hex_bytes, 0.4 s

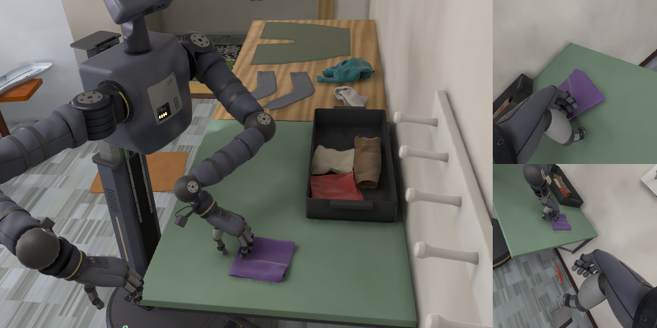R -320 818 757, 0 100 0, 91 0 42, 49, tips 15 15 124, 21 79 125, 4 79 125, -13 80 122, -28 82 110. L -94 1002 1075, 8 100 -3, -95 8 30, 39, tips 15 -20 124, 21 -74 125, 4 -74 125, -13 -73 122, -27 -75 109. Base. Camera 1019, -3 55 83, 100 6 0

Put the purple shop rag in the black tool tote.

8008008008008008007DA8008008008008008008008008008008008008008008007FD7C781C800800800C478017857ED8018587F380083A7FE80082B8007FF831800800800800
